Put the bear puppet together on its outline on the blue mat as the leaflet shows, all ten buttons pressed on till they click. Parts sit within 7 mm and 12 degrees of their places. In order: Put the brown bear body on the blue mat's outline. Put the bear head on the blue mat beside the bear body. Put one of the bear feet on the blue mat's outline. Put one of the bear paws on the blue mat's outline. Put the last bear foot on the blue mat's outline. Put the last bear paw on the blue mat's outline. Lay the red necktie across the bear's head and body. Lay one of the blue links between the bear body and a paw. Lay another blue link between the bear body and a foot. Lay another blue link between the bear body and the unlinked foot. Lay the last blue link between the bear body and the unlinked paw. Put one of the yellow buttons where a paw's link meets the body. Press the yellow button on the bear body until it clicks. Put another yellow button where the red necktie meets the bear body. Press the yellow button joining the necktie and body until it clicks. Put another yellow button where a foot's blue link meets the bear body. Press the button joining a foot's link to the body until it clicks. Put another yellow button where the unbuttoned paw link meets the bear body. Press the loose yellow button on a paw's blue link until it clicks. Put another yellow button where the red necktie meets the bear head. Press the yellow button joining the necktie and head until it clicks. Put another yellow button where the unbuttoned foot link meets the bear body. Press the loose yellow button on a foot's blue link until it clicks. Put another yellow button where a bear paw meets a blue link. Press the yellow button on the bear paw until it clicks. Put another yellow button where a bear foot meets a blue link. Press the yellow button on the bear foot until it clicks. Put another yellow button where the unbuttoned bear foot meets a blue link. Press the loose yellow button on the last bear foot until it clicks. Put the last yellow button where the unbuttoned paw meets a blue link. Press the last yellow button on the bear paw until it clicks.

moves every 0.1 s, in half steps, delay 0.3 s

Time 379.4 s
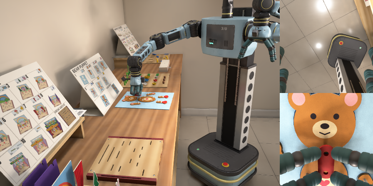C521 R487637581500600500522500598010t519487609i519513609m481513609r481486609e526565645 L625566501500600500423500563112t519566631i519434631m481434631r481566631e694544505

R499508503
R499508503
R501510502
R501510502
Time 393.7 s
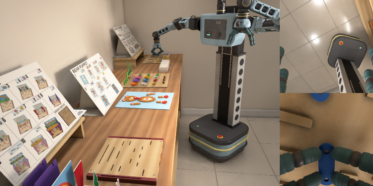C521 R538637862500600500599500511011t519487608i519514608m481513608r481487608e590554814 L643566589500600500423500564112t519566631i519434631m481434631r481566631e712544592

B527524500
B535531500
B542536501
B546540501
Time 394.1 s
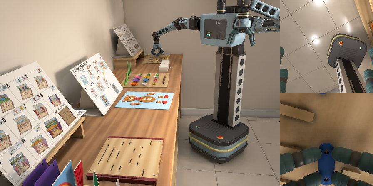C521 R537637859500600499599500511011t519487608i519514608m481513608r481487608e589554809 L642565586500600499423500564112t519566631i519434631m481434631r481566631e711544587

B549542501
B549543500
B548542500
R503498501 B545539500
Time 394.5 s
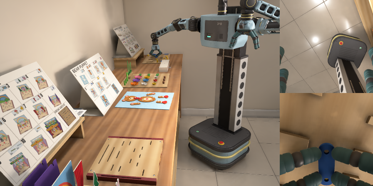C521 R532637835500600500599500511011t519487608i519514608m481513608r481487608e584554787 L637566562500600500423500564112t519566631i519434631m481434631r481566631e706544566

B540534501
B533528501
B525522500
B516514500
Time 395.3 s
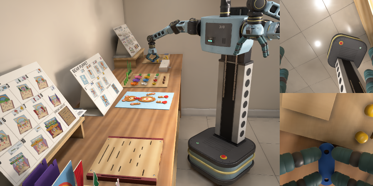C521 R522636794500600500599500512011t519487608i519514608m481513608r481487608e575554746 L628566521500600500423500564112t519566631i519434631m481434631r481566631e697544525

hold
hold
hold
hold
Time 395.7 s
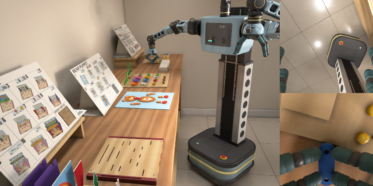C521 R522637795500600500599500512011t519487608i519514608m481513608r481487608e574554746 L628565522500600499423500564112t519566631i519434631m481434631r481566631e697544524

hold
R500494488
R498488471
R495480444500502500500
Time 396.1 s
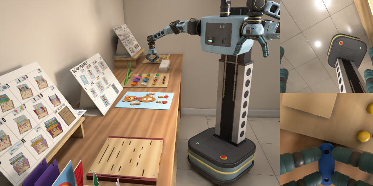C521 R522637794500600500599500512011t519487608i519514608m481513608r481487608e574554746 L628566521500600500423500564112t519566631i519434631m481434631r481566631e697544524

R492476417500504500500
R486474385500508500500
R480478358498510501500i500497498e544454505
R480482339498514501500m500497499r500503499e528462503
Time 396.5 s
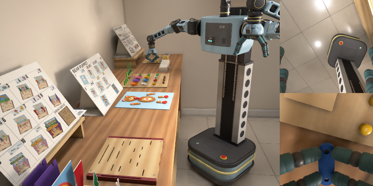C521 R521635790500600500599500511011t519487608i519514608m481513608r481487608e577552747 L627566521500600500423500564112t519566631i519434631m481434631r481566631e697544524

R477486332498516501500e514472500
R479488330497516499500
R478490329497516499500m500497498
R478492329497516499500
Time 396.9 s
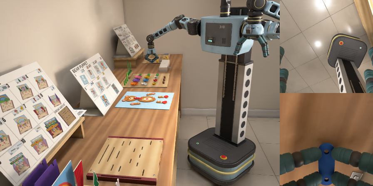C521 R518632770500600501600500506010t519487608i519514608m481513608r481487608e584544748 L628566521500600500423500564112t519566631i519434631m481434631r481566631e696544524

R480492328497516499500e462500493
R480494328497518499500e454510491
R478494329497518499500
R479498330497516499500
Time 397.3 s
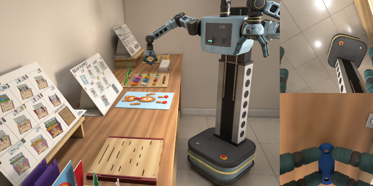C521 R515630743500600501600500497010t519487608i519514608m481513609r481487609e583540747 L628566521500600500423500564112t519566631i519434631m481434631r481566631e696544524

R479498330498516501500
R479498330498516501500
R479498330498516501500
R480498332498516501500
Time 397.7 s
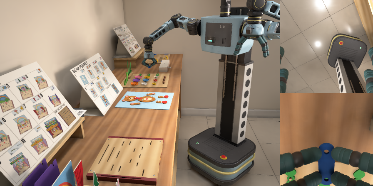C521 R511630716500600501599500488010t519487608i519513608m481513608r481487609e574542745 L628566521500600500423500564112t519566631i519434631m481434631r481566631e697544524

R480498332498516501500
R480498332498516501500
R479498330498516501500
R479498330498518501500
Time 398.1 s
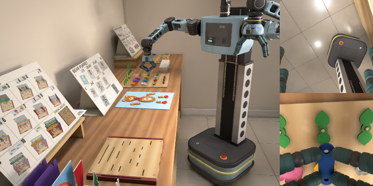C521 R508630688500600501598500479010t519487608i519513608m481513608r481487609e559547738 L628566521500600500423500564112t519566631i519434631m481434631r481566631e697544524

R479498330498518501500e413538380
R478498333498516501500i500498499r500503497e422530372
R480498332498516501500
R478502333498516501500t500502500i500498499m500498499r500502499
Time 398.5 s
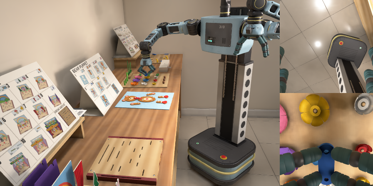C521 R504630661500600501595500470010t519487608i519513608m481513608r481487609e543555724 L628566521500600500423500564112t519566631i519434631m481434631r481566631e697544524

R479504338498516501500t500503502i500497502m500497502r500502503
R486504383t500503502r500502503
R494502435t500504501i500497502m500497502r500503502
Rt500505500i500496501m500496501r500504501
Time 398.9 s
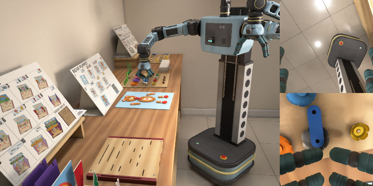C521 R501630634501600500592500461006t519489607i519511607m481511607r481489606e531560702 L628566521500600500423500564112t519566631i519434631m481434631r481566631e697544524

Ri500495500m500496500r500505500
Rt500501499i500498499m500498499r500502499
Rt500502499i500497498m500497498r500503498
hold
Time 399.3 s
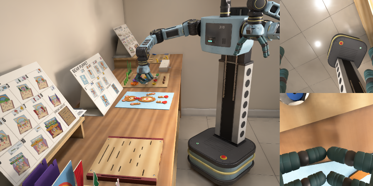C521 R499630619501600500590500457000t519493609i519508609m481507609r481492609e528563689 L628566521500600500423500564112t519566631i519434631m481434631r481566631e697544524

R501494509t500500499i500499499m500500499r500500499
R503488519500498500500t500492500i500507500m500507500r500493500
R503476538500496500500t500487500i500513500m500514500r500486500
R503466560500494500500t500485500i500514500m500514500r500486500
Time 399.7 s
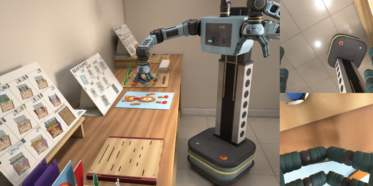C521 R499630619500600500590500457000t519494609i519507609m481506609r481494609e528563689 L628566521500600500423500564112t519566631i519434631m481434631r481566631e697544524

R504464588500492500500t500490500
R505470615500490500500
R506486624502490499500
R506502620502490499500m500501500
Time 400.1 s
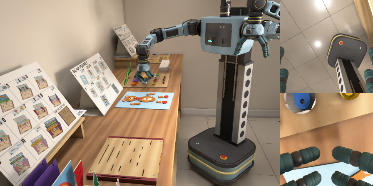C521 R499627623500600500591500458017t519483609i519517609m481517609r481483609e529561694 L628566521500600500423500564112t519566631i519434631m481434631r481566631e697544524

R506512598502492499500
R505514571502492499500
R503510546
R503506527
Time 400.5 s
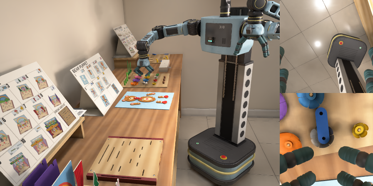C521 R500624641499600500593500463027t519478609i519522609m481521609r481478609e534558710 L628566521500600500423500564112t519566631i519434631m481434631r481566631e697544524

hold
hold
hold
R501500502
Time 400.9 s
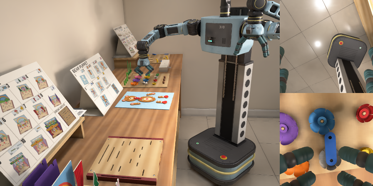C521 R500626651500600500594500466028t519478609i519522609m481522609r481478609e537557716 L628566521500600500423500564112t519566631i519434631m481434631r481566631e697544524

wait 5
R502500503
hold
hold
hold
R502500499489498505500t500501500i500499500m500499500r500501500
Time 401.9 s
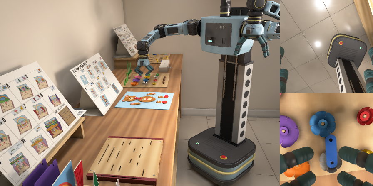C521 R500627652500600500594500466028t519478609i519522609m481522609r481478609e537557717 L628566521500600500423500564112t519566631i519434631m481434631r481566631e697544524

R502502496479498511500
R503508493468496516500
R505512492459496522500
R504516488456494524500
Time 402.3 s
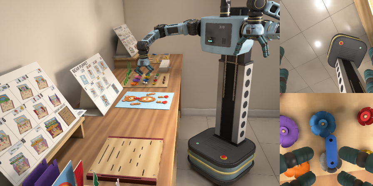C521 R500627651499600498594500467027t519478609i519522609m481521609r481479609e538557717 L628566521500600500423500564112t519566631i519434631m481434631r481566631e697544524

R505518485454494525500
R505518482456494524500
R505516485459496522500
R504512488468498516500
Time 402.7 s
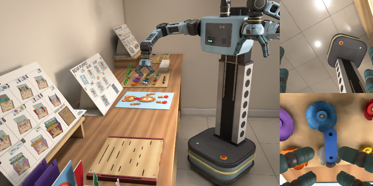C521 R500629649488597477595504469026t519479609i519521609m481521609r481479609e543555725 L628566521500600500423500564112t519566631i519434631m481434631r481566631e697544524

R505508492476498511500
R502504496485498507500
hold
hold
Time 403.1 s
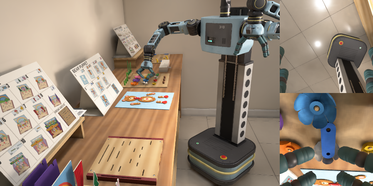C521 R500631646479588457595508470026t519479609i519521609m481521609r481479609e548554730 L628566521500600500423500564112t519566631i519434631m481434631r481566631e697544524

hold
hold
R501508502499500503500
R503516501
R503524501
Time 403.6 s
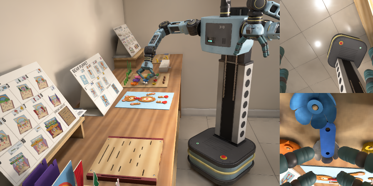C521 R500632646477585453595509470026t519479609i519521609m481521609r481479609e549553731 L628566521500600500423500564112t519566631i519434631m481434631r481566631e697544524

R501528502499502503500
R501524502
R500518500
hold
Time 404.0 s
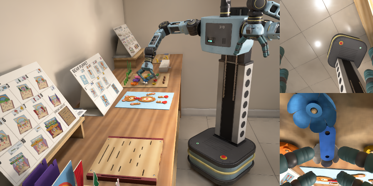C521 R500634646477585453595510470026t519479609i519521609m481521609r481479609e549554731 L628566521500600500423500564112t519566631i519434631m481434631r481566631e697544524

hold
hold
hold
Rt500505500i500495500m500495500r500505500
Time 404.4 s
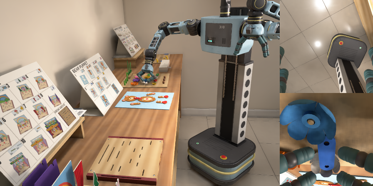C521 R500637646475585453595510469026t519479609i519521609m481521609r481479609e548555730 L628566521500600500423500564112t519566631i519434631m481434631r481566631e697544524

hold
Rt500505500i500495500m500495500r500505500
Rt500505500i500495500m500495500r500505500
Rt500505500i500495500m500495500r500505500
Rt500505500i500495500m500495500r500505500
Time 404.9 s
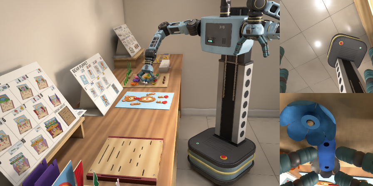C521 R500638646475585453595510469018t519483609i519517609m481517609r481483609e548555730 L628566521500600500423500564112t519566631i519434631m481434631r481566631e697544524

Rt500499500i500500499m500495500r500505500
Rm500495500r500505500
Ri500501499m500495500r500505500
Rm500495500r500505500
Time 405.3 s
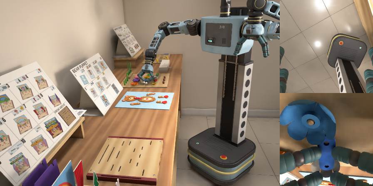C521 R500637646475585453595510469010t519487610i519514610m481512609r481488609e548555730 L628566521500600500423500564112t519566631i519434631m481434631r481566631e697544524

R501498502t500501500i500499500m500500499r500500499
R503496501t500502498i500498499m500499498r500501498
R503492501t500502499
R503486501t500502499i500498499
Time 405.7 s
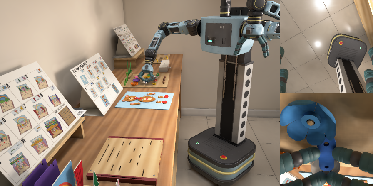C521 R500638646475585453595510469013t519485609i519514608m481507609r481493609e548555730 L628566521500600500423500564112t519566631i519434631m481434631r481566631e697544524

R501480502
R501476502m500499500
R500474500
R500472500
